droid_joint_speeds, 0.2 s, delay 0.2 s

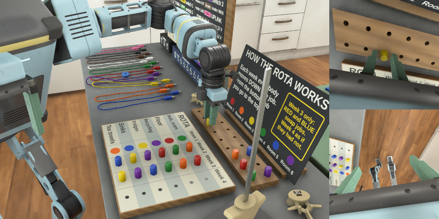R joints 152 27 -94 94 -64 97 -113, 492 -109 1043, 0 0 -100, 0 -100 0, 110. L joints -36 99 56 102 90 -77 81, 446 501 785, 0 0 -100, 87 -49 0, 30. Torso joints 321. Base. Camera 917 -196 1307, -60 62 -51, 72 69 -1

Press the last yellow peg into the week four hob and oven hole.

[0.00, 0.00, 0.00, 0.00, 0.00, 0.00, 0.00, 0.00, 0.00, 0.00, 0.00, 0.00, 0.00, 0.01, 0.00, 0.72, 0.000, 0.000, 0.000, 0.00]
